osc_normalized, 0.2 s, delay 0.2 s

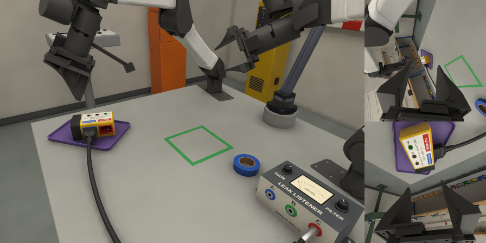R 567 -161 985, 48 -5 -88, 18 98 4, 75. L 193 -72 1054, 63 -60 -50, -21 49 -85, 60. Camera 578 476 1232, -38 -78 -50, -91 42 2

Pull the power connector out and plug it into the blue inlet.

done
